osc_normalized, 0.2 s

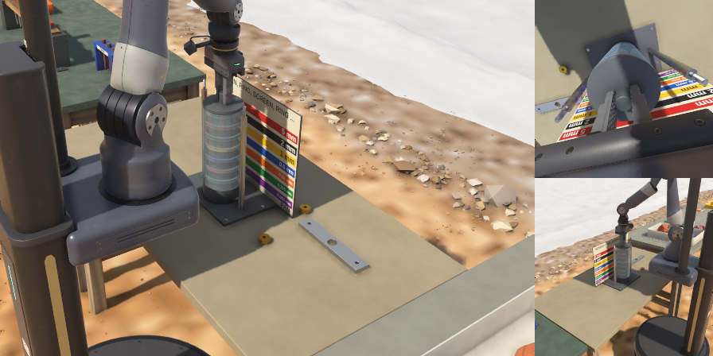R 372 151 297, 1 0 -100, -1 100 0, 21. Base. Camera -413 -1075 975, 51 67 -53, 81 -58 5

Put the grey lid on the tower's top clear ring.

[-0.001, -0.005, -0.004, 0.000, 0.000, 0.000, 0.82, 0.000, 0.000, 0.000]
